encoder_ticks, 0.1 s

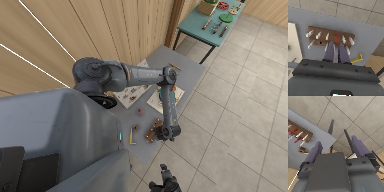R joints -29 7 -12 132 1 -103 13, 254 -197 220, 0 0 -100, 0 -100 0, 94. L joints 62 16 -112 103 -66 -33 -52, 277 48 137, 1 -1 -100, -73 -68 0, 17. Torso joints 667. Base. Head 80 68. Camera 170 56 954, 6 37 -93, 98 -17 0
1721,2128,1912,3554,2063,878,2191,94,2756,2235,777,3222,1296,1674,1455,17,667,0,0,2048,2959,2823

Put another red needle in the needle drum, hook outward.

1721,2128,1912,3554,2063,878,2191,94,2732,2229,762,3175,1338,1669,1409,17,666,0,0,2048,2958,2823
